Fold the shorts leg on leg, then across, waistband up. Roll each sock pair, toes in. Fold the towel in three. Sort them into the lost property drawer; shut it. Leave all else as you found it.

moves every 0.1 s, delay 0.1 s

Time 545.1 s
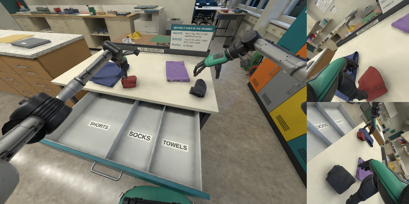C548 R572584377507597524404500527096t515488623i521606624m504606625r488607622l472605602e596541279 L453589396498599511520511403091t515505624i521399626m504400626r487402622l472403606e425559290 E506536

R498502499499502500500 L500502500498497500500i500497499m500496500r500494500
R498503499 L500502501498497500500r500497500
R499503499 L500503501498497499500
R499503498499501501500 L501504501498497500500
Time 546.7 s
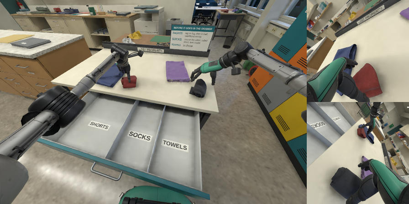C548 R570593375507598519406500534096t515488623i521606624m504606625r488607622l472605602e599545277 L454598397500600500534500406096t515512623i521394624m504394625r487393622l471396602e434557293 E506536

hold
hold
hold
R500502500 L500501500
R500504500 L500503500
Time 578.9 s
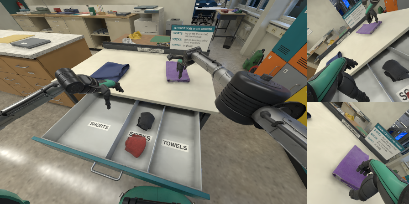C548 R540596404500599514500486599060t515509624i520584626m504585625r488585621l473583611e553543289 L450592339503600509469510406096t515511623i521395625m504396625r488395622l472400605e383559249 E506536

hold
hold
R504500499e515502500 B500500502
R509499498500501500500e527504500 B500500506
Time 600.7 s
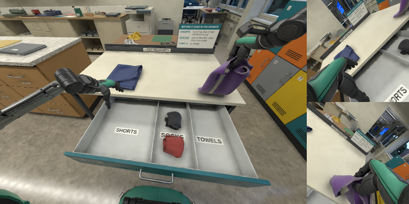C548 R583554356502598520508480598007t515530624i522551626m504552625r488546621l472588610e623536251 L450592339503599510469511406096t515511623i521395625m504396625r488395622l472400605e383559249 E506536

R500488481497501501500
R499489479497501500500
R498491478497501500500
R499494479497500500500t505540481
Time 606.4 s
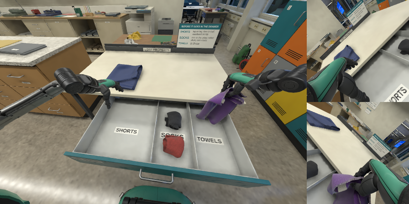C548 R583585339495598521477478595006t517530624i522552626m504552625r488545621l472588610e630540230 L450592338503599510469511406096t515511623i521395625m504396625r488395622l472400605e383559249 E506536

R499511488501503500500
R498512488501503500500
R499511488501503500500
R499511487501503500500
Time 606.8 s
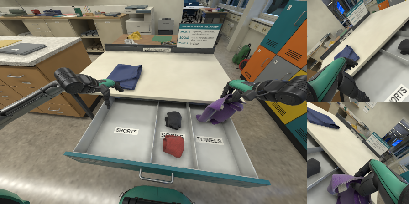C548 R582589335495597523481477595007t516530624i522552626m504552625r488545621l472588610e631540227 L450592338503599510469511406096t515511623i521395625m504396625r488395622l472400605e383559249 E506536

R499510487501503501500
R498511487
R499511488500502500500
R499512488500503500500
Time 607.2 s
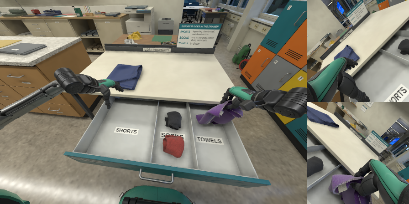C548 R582594330495597524484476596007t516530624i522552626m504552625r488546621l472588610e632539223 L450592338503599510469511406096t515511623i521395625m504396625r488395622l472400605e383559249 E506536

R498512488500503500500
R499511488499503500500
R499511488
R499512489499502499500
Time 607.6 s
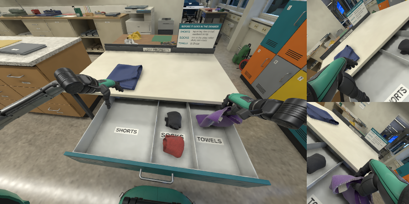C548 R582599324496597523489477597007t516530624i522552626m504552625r488546621l472588610e632538220 L450592338503599510469511406096t515511623i521395625m504396625r488395622l472400605e383559249 E506536

R498512489500502499500
R498512489500503500500
R499511489499503500500
R499512489499502500500
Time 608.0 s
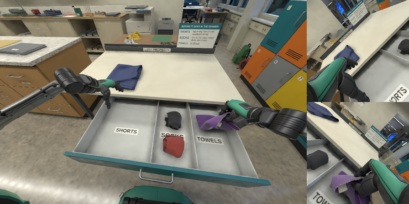C548 R581604320498597522492477597007t516530624i522552626m504552625r488546621l472588610e632538218 L450592338503599510469511406096t515511623i521395625m504396625r488395622l472400605e383559249 E506536

R498512489499502500500
R498512489499502500500
R498511489499502500500
R499510490500502500500
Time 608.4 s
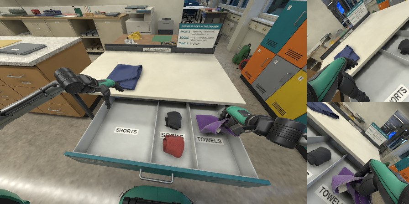C548 R581609315498598521495479598007t515530624i522552626m504552625r488546621l472588610e632538217 L450592338503599510469511406096t515511623i521395625m504396625r488395622l472400605e383559249 E506536

R499509491500502500500
R499507493
R499505495500501500500
hold
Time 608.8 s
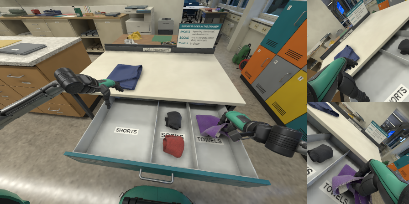C548 R580613312499598521497479598006t515530624i522552626m504552625r488546621l472588610e632538217 L450592338503599510469511406096t515511623i521395625m504396625r488395622l472400605e383559249 E506536

R500501499
hold
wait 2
R500501499499501500500
R500502497
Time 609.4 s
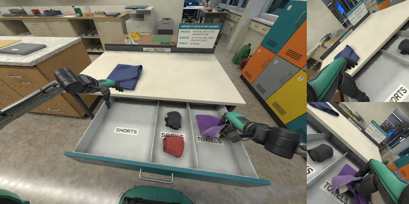C548 R581613312499598521497479598006t515530624i522552626m504552625r488546621l472588610e632538217 L450592338503599510469511406096t515511623i521395625m504396625r488395622l472400605e383559249 E506536

R499504495499501500500
R499506493499501500500
R498508492498501500500
R499509492497501499500
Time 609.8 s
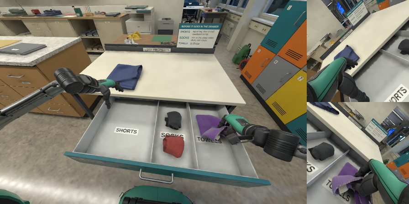C548 R580616310499598519499481598006t515530624i522551626m504552625r488546621l472588610e632538216 L450592338503599510469511406096t515511623i521395625m504396625r488395622l472400605e383559249 E506536

R498509492497502499500
R498509491498502500500
R498510491498502500500
R499510491498501500500
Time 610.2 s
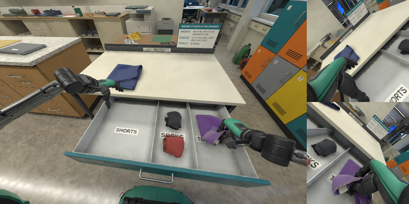C548 R580619306500599516501484599006t515530624i522551626m504552625r488546621l472588610e632539217 L450592338503599510469511406096t515511623i521395625m504396625r488395622l472400605e383559249 E506536

R499509491498501500500
R499509491497502500500
R498510491497502500500
R498510491497502500500
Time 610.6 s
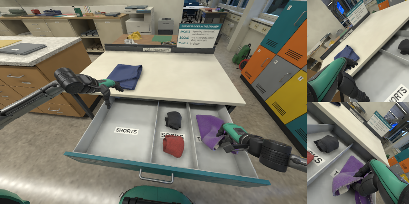C548 R579624302501599512503488599006t515530624i522551626m505552625r488546621l472588610e632540217 L450592338503599510469511406096t515511623i521395625m504396625r488395622l472400605e383559249 E506536

R498509491497501500500
R498509491497501500500
R498510491496502500500
R498510491496502500500
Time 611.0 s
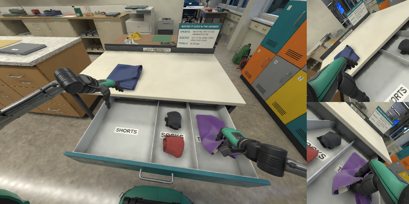C548 R579628298501600508505492600006t515530624i522551626m505551625r488546621l472588610e632541218 L450592338503599510469511406096t515511623i521395625m504396625r488395622l472400605e383559249 E506536

R498509492496502500500
R499509492496502501500
R499510491495502501500
R498510491495501500500
